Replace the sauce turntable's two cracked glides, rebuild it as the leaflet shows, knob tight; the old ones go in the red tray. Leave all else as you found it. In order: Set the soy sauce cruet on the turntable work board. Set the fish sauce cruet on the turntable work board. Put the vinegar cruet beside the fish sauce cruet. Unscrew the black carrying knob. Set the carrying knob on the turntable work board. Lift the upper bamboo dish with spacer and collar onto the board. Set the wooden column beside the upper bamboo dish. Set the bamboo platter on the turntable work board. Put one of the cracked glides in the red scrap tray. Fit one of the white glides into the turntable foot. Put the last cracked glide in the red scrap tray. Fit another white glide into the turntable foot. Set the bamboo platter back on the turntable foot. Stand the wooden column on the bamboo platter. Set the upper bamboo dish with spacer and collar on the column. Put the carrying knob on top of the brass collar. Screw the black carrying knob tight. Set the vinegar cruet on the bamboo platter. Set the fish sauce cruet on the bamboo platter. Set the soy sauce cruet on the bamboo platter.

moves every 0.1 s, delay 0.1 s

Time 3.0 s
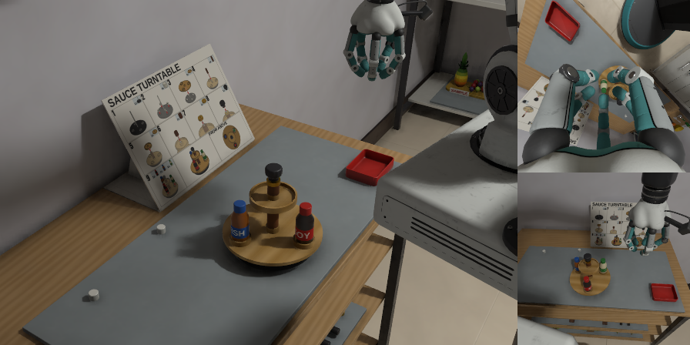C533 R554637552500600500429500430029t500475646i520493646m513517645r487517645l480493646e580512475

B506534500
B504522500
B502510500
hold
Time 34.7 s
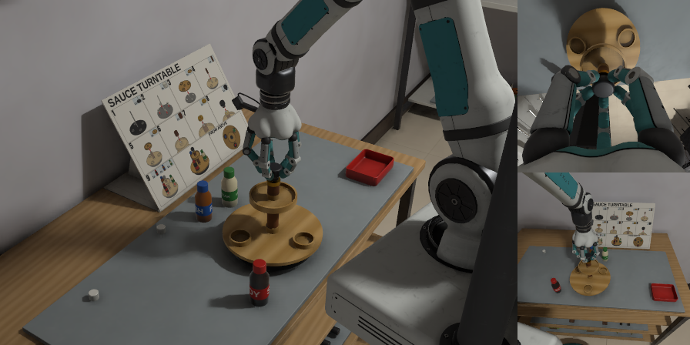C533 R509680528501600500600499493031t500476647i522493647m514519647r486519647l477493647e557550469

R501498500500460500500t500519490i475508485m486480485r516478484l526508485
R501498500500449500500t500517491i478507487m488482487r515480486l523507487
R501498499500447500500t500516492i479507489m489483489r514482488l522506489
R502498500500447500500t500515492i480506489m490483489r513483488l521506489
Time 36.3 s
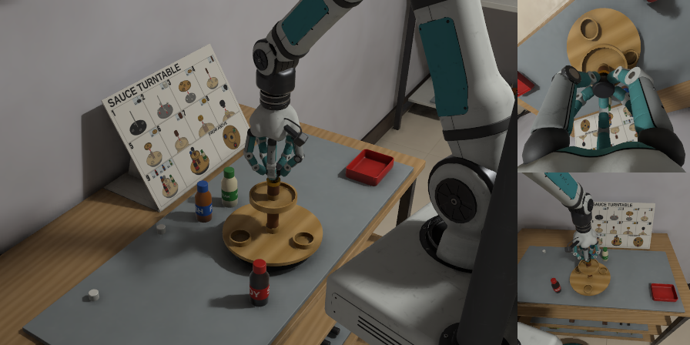C533 R508680528500600500403500523029t500477646i521493646m513519646r487518646l478494646e558550469

R502499500500447500500
R502499500499447500500
R502499500500447500500
R501499500500447500500
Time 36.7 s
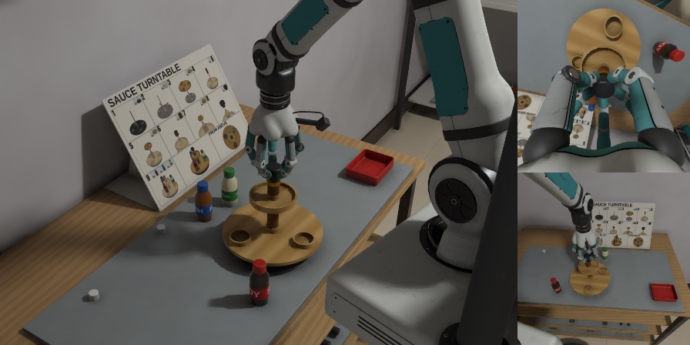C533 R508680528500600500416500446029t500477646i521493646m513519646r487518646l478493646e558550469

R501499500500447500500
R501499500500448500500
R502499500500448500500t500511495i486505493m494487493r509487493l515503493
R501499500500447500500t500504499i494502498m497495498r503495498l506501498
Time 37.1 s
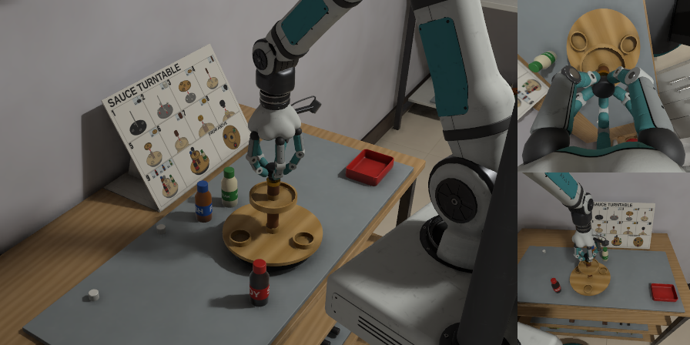C533 R509680528500600500479500402029t500477646i521493646m513519646r487518646l478493646e558550469

R501499500500448500500t500499500i501500500m500501500r500501500l499500500
R501499500500462500500
R501499500500480500500t500499499m501500499r500501499
R501499500500509500500i500499499m501500499r500500499l499500499
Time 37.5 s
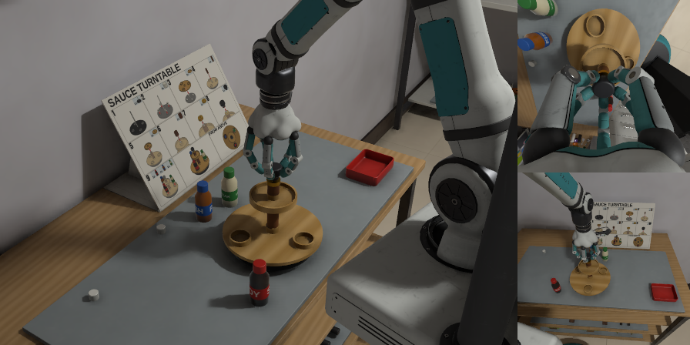C533 R509680528501600500542500409033t500475647i523493647m514521646r485520647l476493647e558550469

R502499500500536500500t500498500i502499500m502501500r499502500l498499500
R502499500500549500500t500497500i503498500m502503500r498503500l496498500
R501499500501552500500i503499500m501502500r498503500l497499500
R501499500501553500500r498502500
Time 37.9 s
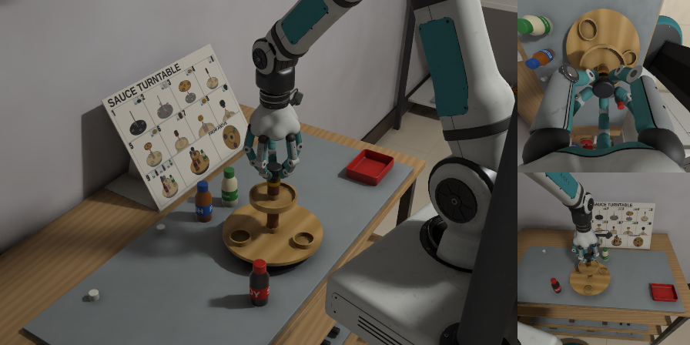C533 R509679528501600500491500400038t500473646i525492647m516522646r484522647l474492646e558550469

R501499499500553501500t500499500m501501500
R501500500500552501500i501500500l500499500
R501500500500552500500
R501499500500552500500
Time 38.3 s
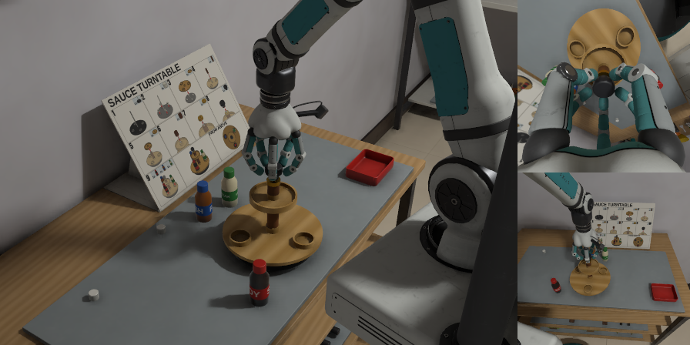C533 R508680528500600500423500437041t500472646i527491646m516523646r483523647l473491646e558550469

R502499499500552500500
R502499499500552500500
R501499500500552500500
R501499500500552500500
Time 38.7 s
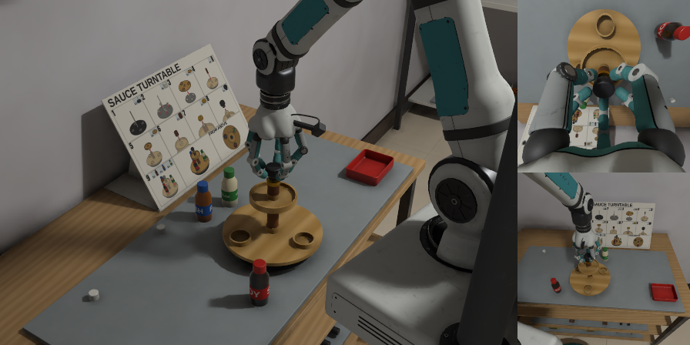C533 R509679528500600500401500510041t500472646i527491647m517523646r483523647l473491646e558550469

R501500500500553500500
R501499500500553500500
R501499500500552500500
R502499500500552500500
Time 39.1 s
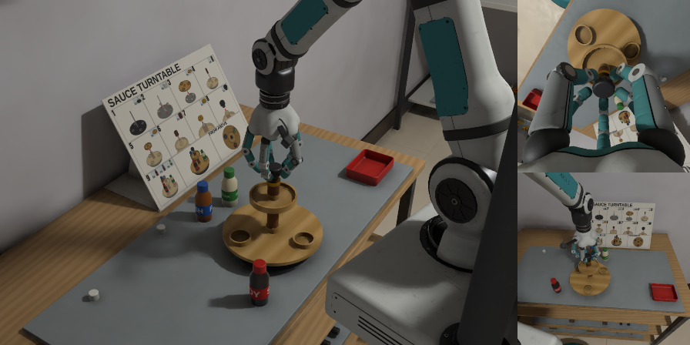C533 R508680528501600500437501578041t500472646i527491647m517523646r483523647l473491646e557550469

R502499500501552500500
R501499500501552500500
R501499499500552501500
R501500500500552501500
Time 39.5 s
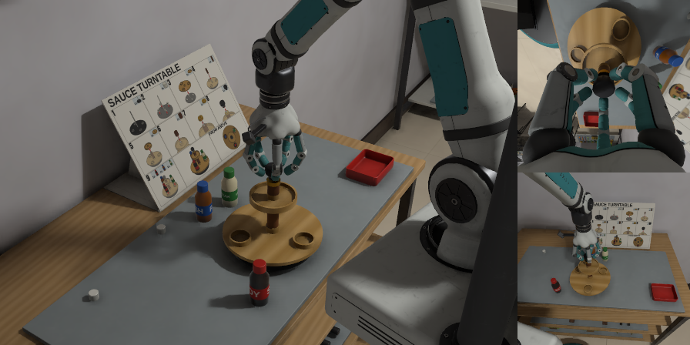C533 R509679528501600500511500599041t500472646i527491647m517523646r483523647l473491646e558550469

R501499500500552500500
R501499500500552500500
R501499499501553500500
R502499499501553500500
